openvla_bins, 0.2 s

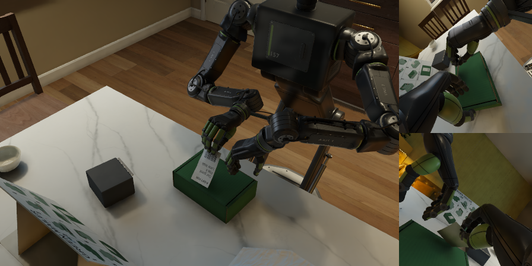R 44 54 1189, -46 89 7, -48 -18 -86, 0, tips 16 43 123, 22 56 124, 4 52 125, -12 49 120, -28 53 109. L 139 106 1135, 7 79 61, 89 24 -40, 42, tips 15 -18 124, 21 -75 126, 4 -75 126, -12 -75 122, -27 -77 109. Base. Camera 1713, 1 -77 -64

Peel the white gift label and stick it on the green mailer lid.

135 131 142 128 128 128 0 128 126 129 128 128 128 128 129 129 128 128 128 128 128 128 94 127 139 128 128 128 109 128 128 128 128 128 128 128 128 128 128 128 128 128 128 128 128 128 128
